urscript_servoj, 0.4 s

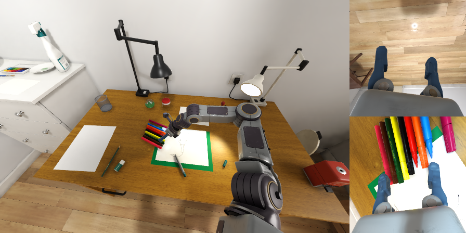R joints 123 80 49 108 45 -2 120, 431 -354 787, 53 24 -81, 4 -96 -26, 72. L joints 156 28 50 108 68 -51 75, 348 178 975, 3 -5 -100, -100 -6 -3, 72. Torso joints 406. Base. Head -60 49. Camera 199 -68 1367, 33 -57 -75, -87 -50 0
servoj([2.1527, 1.3901, 0.8540, 1.8809, 0.7866, -0.0283, 2.0882]) # right
rq_move(0) # right
servoj([2.7217, 0.4845, 0.8763, 1.8802, 1.1790, -0.8984, 1.3061]) # left
rq_move(0) # left
set_torso([0.406])
set_base([0.000, 0.000, 0.0000])
set_head([-1.0501, 0.8506])

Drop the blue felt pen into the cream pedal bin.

servoj([2.0893, 1.2906, 0.8407, 1.7830, 0.6970, -0.0600, 2.1037]) # right
